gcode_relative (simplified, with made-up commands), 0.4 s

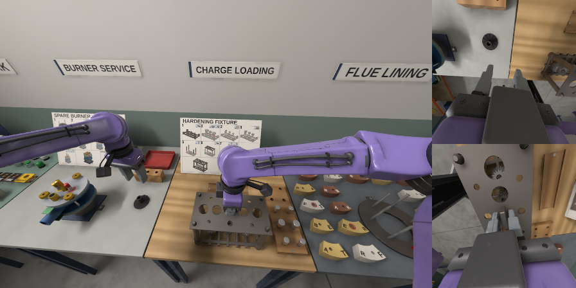R 373 -25 1025, 0 0 -100, 100 -1 0, 22. L 441 310 1067, 0 0 -100, -12 -99 0, 47. Base. Camera 136 6 1483, 77 5 -63, 7 -100 0

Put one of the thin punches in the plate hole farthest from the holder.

T1 G91 G1 X0.1 Y0.3 Z10.4 A0.0 B0.0 C0.0 S19.7
